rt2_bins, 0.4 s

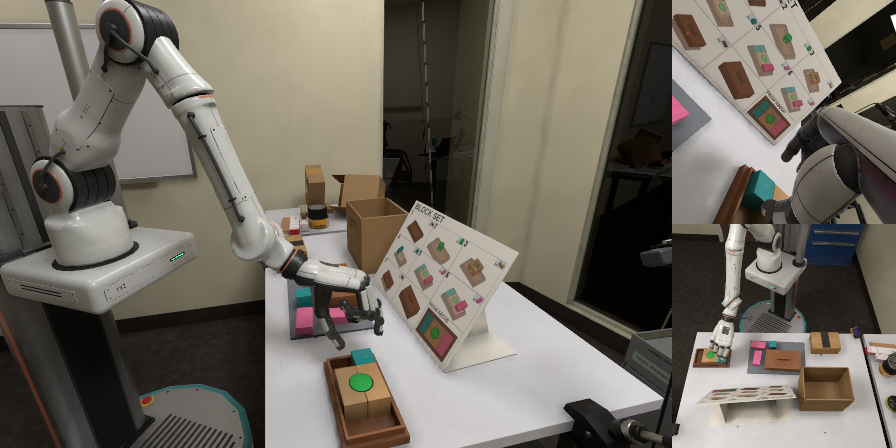R 674 78 838, 34 -16 -92, 84 49 23, 41, tips 21 24 177, 21 109 179, 9 62 105, -14 57 93, -30 56 82. Camera 836 -483 1295, -32 89 -34, 94 33 -4

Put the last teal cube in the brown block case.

0 98 154 138 116 124 182 177 128 128 128 128 128 128 128 128 128 128 128 128 128 128 130
